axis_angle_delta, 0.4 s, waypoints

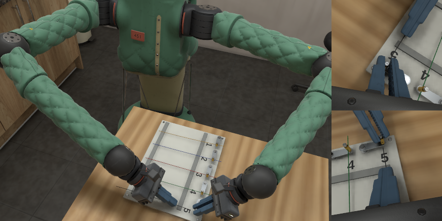R 849 262 835, 10 76 -64, 99 -13 0, 0. L 858 341 838, 18 -68 -71, -97 -25 0, 8. Base. Camera 1289 333 1679, -68 -15 -71, -22 98 1

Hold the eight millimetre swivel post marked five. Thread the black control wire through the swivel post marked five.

right position: 0.1 1.0 0.1; gripper: 0.0
left position: -0.1 0.1 0.0; rotation: -0.24 0.43 -0.87 0.2; gripper: 0.0
base: 0.0 0.0 0.0
